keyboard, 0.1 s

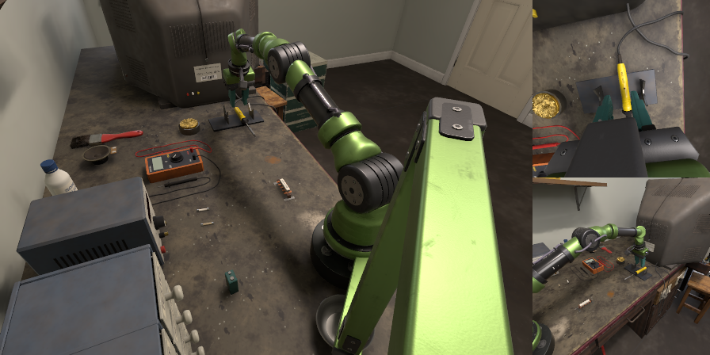R -98 476 969, -9 97 22, 93 0 38, 34. Camera 555, 0 65 76, 100 0 0

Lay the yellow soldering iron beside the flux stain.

> d2 f11 w1
